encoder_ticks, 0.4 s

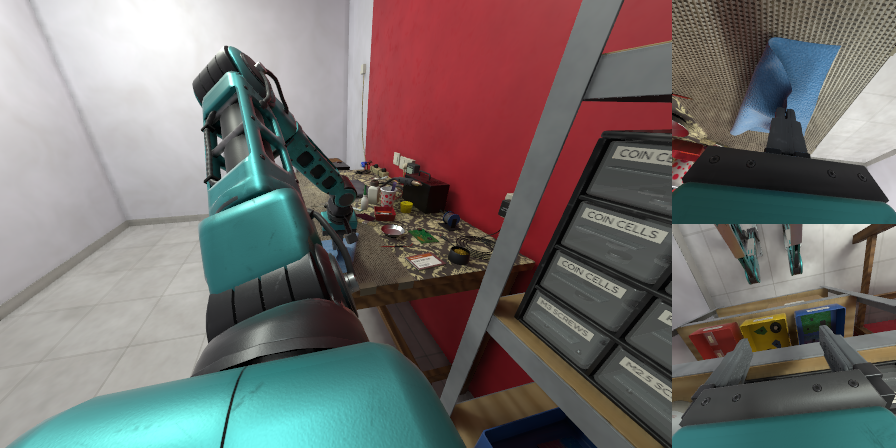R joints 95 11 -85 106 -83 95 -85, 346 27 872, 0 0 -100, 0 100 0, 94. L joints 19 128 -68 104 97 -38 79, 188 676 804, 2 36 -93, -100 5 0, 2. Torso joints 58. Camera 60 90 1164, 19 88 -43, 98 -21 0
3132,2179,1083,3251,1100,3125,1079,94,2266,3506,1277,3233,3149,1612,2946,2,58

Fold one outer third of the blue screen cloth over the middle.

3132,2179,1083,3251,1100,3124,1078,94,2251,3471,1335,3225,3229,1523,3040,0,58
